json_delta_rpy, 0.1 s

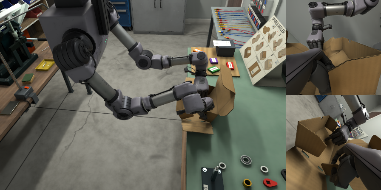R 577 -126 891, 44 -1 -90, 17 98 7, 0, tips 14 37 107, 21 49 111, 5 45 63, -12 43 56, -28 40 51. L 543 12 853, -8 -32 -95, 3 95 -32, 0, tips 21 -44 81, 21 -50 126, 5 -44 74, -11 -40 66, -27 -38 60. Base. Camera 367 -829 1660, -10 73 -67, 99 9 -5

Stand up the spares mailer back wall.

{"right": {"position": {"x": -0.3, "y": 0.1, "z": -3.0}, "rotation": {"roll": 0.0, "pitch": -0.2, "yaw": 0.0}}}
